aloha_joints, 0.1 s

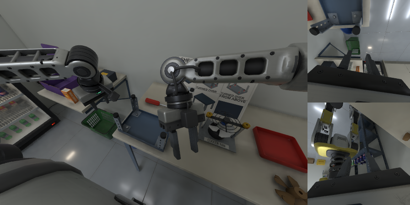R joints 102 4 -102 97 -47 100 49, 246 -16 214, -53 -37 -77, 64 -77 -8, 44. L joints 111 79 -110 137 77 -98 126, 324 340 193, 14 29 -95, -93 36 -3, 42. Torso joints 484. Base. Head 20 45. Camera 117 28 500, 67 25 -70, 35 -94 0
[1.943, 1.386, -1.913, 2.396, 1.351, -1.704, 2.191, 0.38, 1.773, 0.066, -1.786, 1.701, -0.814, 1.747, 0.858, 0.40, 0.484, 0.000, 0.000, 0.000, 0.352, 0.782]

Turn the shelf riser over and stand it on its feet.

[1.915, 1.467, -1.905, 2.351, 1.402, -1.586, 2.114, 0.46, 1.740, 0.164, -1.777, 1.783, -0.916, 1.662, 0.768, 0.46, 0.484, 0.000, 0.000, 0.000, 0.350, 0.782]
